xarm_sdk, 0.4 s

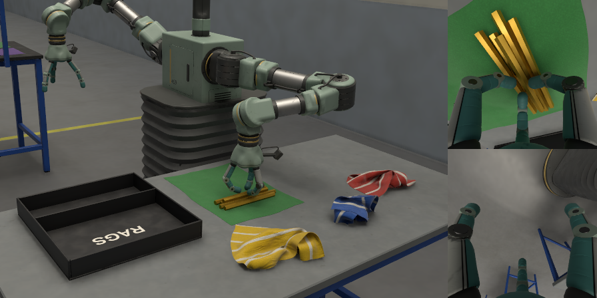R 414 -347 190, 0 0 -100, 0 100 0, 142, tips 0 -82 147, 71 41 147, -71 41 147. L 180 487 22, 0 0 -100, -7 100 0, 22, tips 0 19 132, 17 -10 133, -17 -9 132. Base. Camera 1059 1560 655, -56 -75 -34, -81 58 4
right.set_servo_cartesian([414.1, -346.7, 190.4, 179.9, -0.1, 180.0])
right.set_gripper_position(850)
right.move_thumb(0.0, -81.8, 146.7)
right.move_index(70.7, 40.8, 146.7)
right.move_middle(-70.7, 40.8, 146.7)
left.set_servo_cartesian([179.9, 487.3, 22.2, -179.7, -0.1, -176.1])
left.set_gripper_position(134)
left.move_thumb(0.0, 19.3, 132.4)
left.move_index(16.6, -9.5, 132.6)
left.move_middle(-16.8, -9.3, 132.4)
base.move(0.0, 0.0, 0.0)

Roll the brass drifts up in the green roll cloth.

right.set_servo_cartesian([414.1, -346.6, 190.3, 180.0, -0.1, 180.0])
left.set_servo_cartesian([174.2, 490.1, 74.0, -179.7, 0.0, -176.6])
left.set_gripper_position(177)
left.move_thumb(0.0, 22.4, 132.4)
left.move_index(19.7, -11.6, 132.7)
left.move_middle(-20.0, -11.4, 132.4)
base.move(0.1, 0.1, 0.0)
